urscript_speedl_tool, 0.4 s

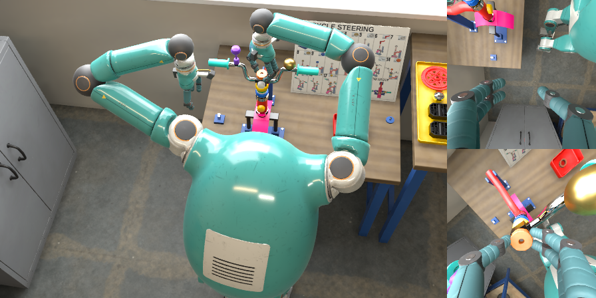R 40 1324 1101, 0 100 0, 73 0 -68, 29, tips 0 -24 146, 12 22 146, -12 22 147. L -183 1286 984, 3 100 2, -16 3 -99, 53, tips 0 36 146, 12 -34 146, -12 -34 146. Base. Camera 1704, -6 85 52, 100 7 0

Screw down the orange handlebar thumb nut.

speedl(in_tool([0.001, -0.002, 0.000, 0.00, 0.00, 2.06]), a=5) # right
rq_move(231) # right
set_thumb([0.000, 0.016, -0.004]) # right
set_index([0.000, -0.010, -0.003]) # right
set_middle([0.000, -0.012, -0.004]) # right
speedl(in_tool([0.000, 0.000, 0.000, 0.00, 0.00, 0.00]), a=5) # left
rq_move(148) # left
set_thumb([0.000, 0.000, 0.000]) # left
set_index([0.000, 0.000, 0.000]) # left
set_middle([0.000, 0.000, 0.000]) # left
set_base([0.000, 0.000, 0.000])
